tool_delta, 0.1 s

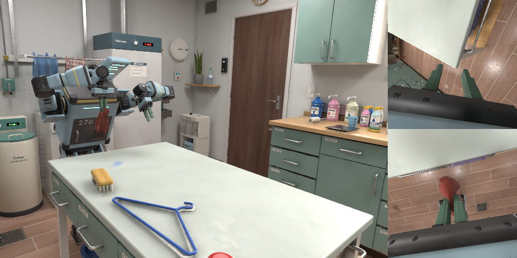R -501 216 1552, -1 100 0, -75 -1 -66, 8. L -271 288 1759, 39 82 -43, -53 58 62, 40. Base. Camera 1300, 1 20 98, 100 -3 0

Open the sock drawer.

R500500500500500500501 L500500500 B504535476
